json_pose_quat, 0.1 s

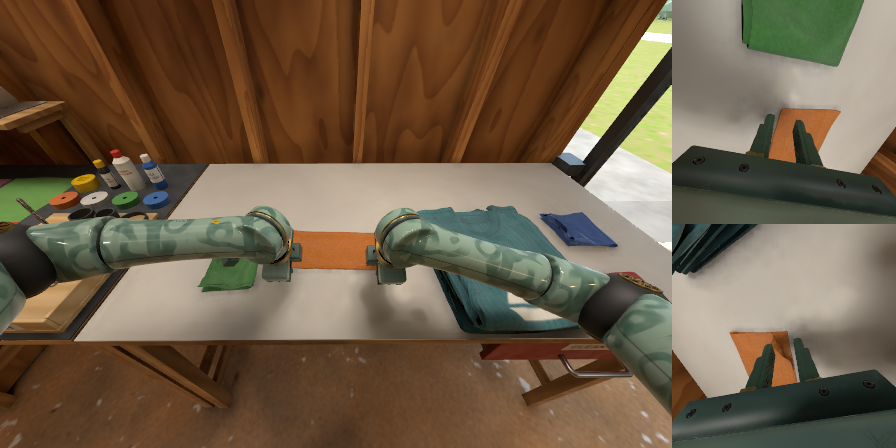R 524 -105 855, 44 1 -90, -90 0 -44, 28. L 533 113 852, 44 -1 -90, 90 1 44, 27. Base. Head 0 43. Camera 179 0 1307, 73 0 -68, 0 -100 0
{"right": {"position": [0.524, -0.105, 0.855], "rotation": [0.162, -0.689, 0.689, -0.156], "gripper": 0.028}, "left": {"position": [0.533, 0.113, 0.852], "rotation": [0.165, 0.688, 0.690, 0.153], "gripper": 0.027}, "base": [0.000, 0.000, 0.000], "head": [-0.001, 0.748]}

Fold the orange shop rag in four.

{"right": {"position": [0.519, -0.107, 0.871], "rotation": [0.132, -0.697, 0.693, -0.129], "gripper": 0.030}, "left": {"position": [0.529, 0.117, 0.863], "rotation": [0.131, 0.709, 0.682, 0.126], "gripper": 0.031}}
